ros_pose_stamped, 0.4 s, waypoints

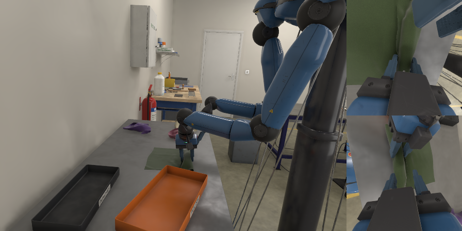R 385 -151 85, 42 46 -78, 89 -2 46, 46. L 407 -66 24, -11 -26 -96, -99 2 10, 37. Base. Camera 442 892 469, 4 -97 -24, -100 -6 5
right_pose: {position: {x: 0.3853, y: -0.1510, z: 0.0848}, orientation: {x: 0.634, y: 0.701, z: 0.328, w: 0.001}}
right_gripper: {position: 0.0462}
left_pose: {position: {x: 0.4068, y: -0.0655, z: 0.0244}, orientation: {x: 0.697, y: -0.703, z: 0.054, w: 0.129}}
left_gripper: {position: 0.0372}
base: {forward: 0.0000, left: 0.0000, turn_left: 0.000}

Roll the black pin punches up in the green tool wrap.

right_pose: {position: {x: 0.3838, y: -0.1529, z: 0.0871}, orientation: {x: 0.594, y: 0.699, z: 0.394, w: 0.057}}
left_pose: {position: {x: 0.4141, y: -0.0657, z: 0.0382}, orientation: {x: 0.699, y: -0.687, z: -0.016, w: 0.196}}
left_gripper: {position: 0.0317}
base: {forward: -0.0001, left: 0.0002, turn_left: 0.000}
